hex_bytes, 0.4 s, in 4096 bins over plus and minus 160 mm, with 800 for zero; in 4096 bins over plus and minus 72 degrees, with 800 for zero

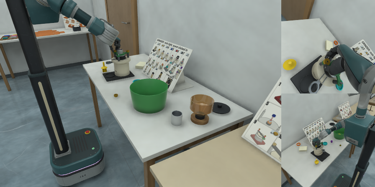R -219 396 1445, -1 100 -2, 71 2 71, 18, tips 15 31 123, 23 64 125, 6 64 125, -10 42 56, -22 42 51. Base. Camera 1333, -2 48 88, 100 4 0

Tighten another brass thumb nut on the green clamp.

8138037FD7F8803BA1F85800800800800800800800800800800800800800800800800800800
